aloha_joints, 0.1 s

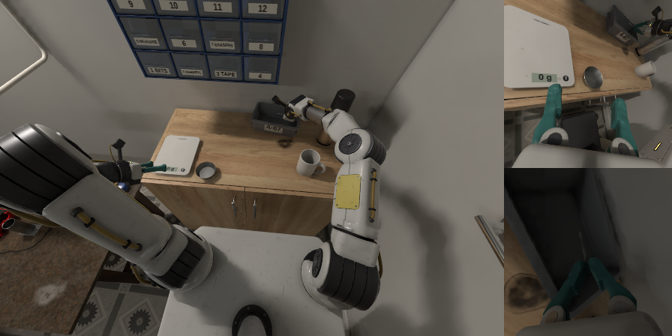R joints 15 65 43 62 118 -29 -40, 717 -91 101, 64 12 -76, 76 -23 60, 2. L joints 64 18 3 125 -122 -68 -112, 341 373 157, 63 -52 -58, -35 -85 39, 72. Torso joints 604. Camera 13 8 694, 55 5 -83, 9 -100 0
[1.118, 0.320, 0.045, 2.175, -2.121, -1.184, -1.952, 1.00, 0.265, 1.134, 0.753, 1.078, 2.060, -0.513, -0.692, 0.03, 0.604]

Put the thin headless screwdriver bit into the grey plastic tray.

[1.118, 0.320, 0.045, 2.175, -2.121, -1.184, -1.951, 1.00, 0.263, 1.136, 0.753, 1.077, 2.061, -0.515, -0.691, 0.00, 0.604]
